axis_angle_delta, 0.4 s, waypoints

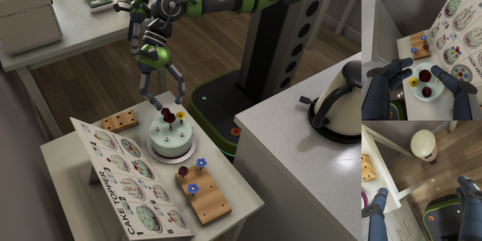R 513 -112 107, 36 13 -92, -36 -89 -27, 126, tips 0 -75 146, 12 74 147, -12 74 147. L 586 266 187, 10 73 -68, 92 -33 -22, 34, tips 0 26 145, 12 -25 146, -12 -25 147. Base. Camera 830 725 730, -34 -55 -77, -85 53 0

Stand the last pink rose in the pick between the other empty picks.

right position: 0.0 0.0 0.0; index: 0.0 0.0 0.0; middle: 0.0 0.0 0.0
left position: 1.9 7.6 -4.1; rotation: -0.85 0.00 0.52 29.8; gripper: 3.4; thumb: 0.0 0.0 0.0; index: 0.0 0.0 0.0; middle: 0.0 0.0 0.0
base: 0.0 0.0 0.0
